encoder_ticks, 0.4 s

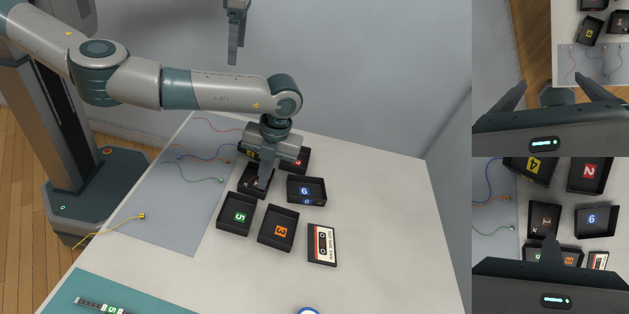R joints 83 28 -85 45 84 -87 -64, 795 -351 846, -1 0 -100, 99 -16 -1, 0. L joints 96 14 -82 82 -86 100 -111, 644 9 1027, 0 0 -100, 0 -100 0, 128. Torso joints 667. Camera 779 -852 1397, -9 72 -69, 98 19 7
2987,2368,1082,2556,3005,1062,1318,0,3137,2202,1114,2984,1072,3185,790,128,667

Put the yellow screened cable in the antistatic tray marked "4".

2985,2364,1060,2543,3021,1081,1311,0,3137,2203,1114,2984,1071,3184,791,128,668
